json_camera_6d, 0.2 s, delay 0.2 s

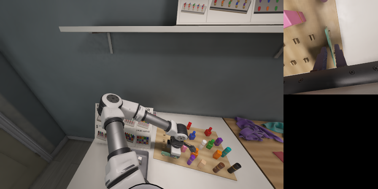R 192 371 600, 0 82 57, -24 55 -80, 20. Base. Camera 712, 0 -82 -57
{"arm": {"position": [0.192, 0.371, 0.600], "rotation": [0.971, 0.140, -0.196, -0.240, 0.554, -0.797], "gripper": 0.020}, "base": [0.000, 0.000, 0.000]}

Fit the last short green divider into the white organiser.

{"arm": {"position": [0.192, 0.388, 0.612], "rotation": [0.971, 0.139, -0.196, -0.241, 0.555, -0.796], "gripper": 0.020}, "base": [0.000, 0.000, 0.000]}
